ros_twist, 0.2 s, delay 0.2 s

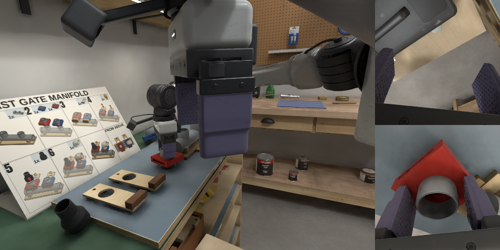R 452 -436 952, 0 1 -100, 13 -99 -1, 59. L 449 -13 1147, 0 0 -100, 0 -100 0, 94. Base. Camera 507 187 1205, -19 -94 -27, -98 21 -4

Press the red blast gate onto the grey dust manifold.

right_twist: {linear: {x: 0.000, y: 0.000, z: 0.002}, angular: {x: -0.01, y: 0.01, z: 0.00}}
right_gripper: {position: 0.034}
left_twist: {linear: {x: 0.000, y: 0.000, z: 0.000}, angular: {x: 0.00, y: 0.00, z: 0.00}}
left_gripper: {position: 0.094}
cmd_vel: {linear: {x: 0.000, y: 0.000}, angular: {z: 0.00}}
